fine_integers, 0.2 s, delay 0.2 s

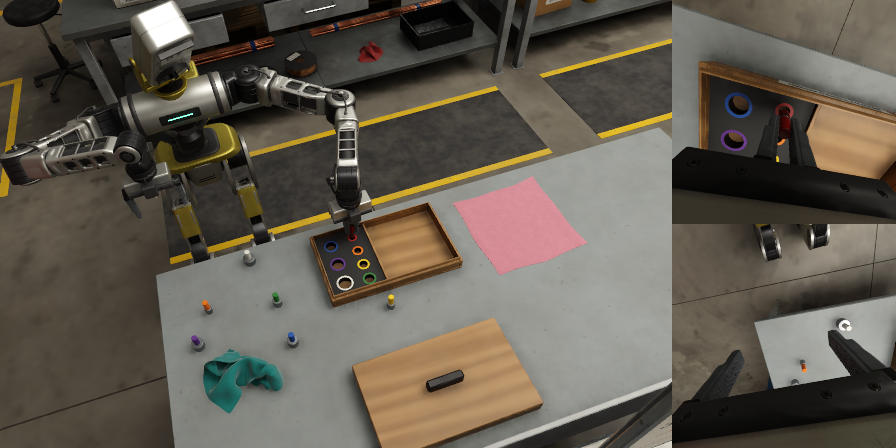R 388 -111 246, 0 0 -100, 0 100 0, 110. L 526 359 71, 0 0 -100, 0 100 0, 14. Base. Camera 1397 88 1238, -61 16 -78, 34 94 -8
38816,-11087,24624,34,31413,18,11000,52552,35924,7094,-5,-31374,7,1397,0,0,0

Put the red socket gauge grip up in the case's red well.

38815,-11086,24626,34,31412,17,11000,52459,35915,6222,-6,-31370,7,4,0,0,0
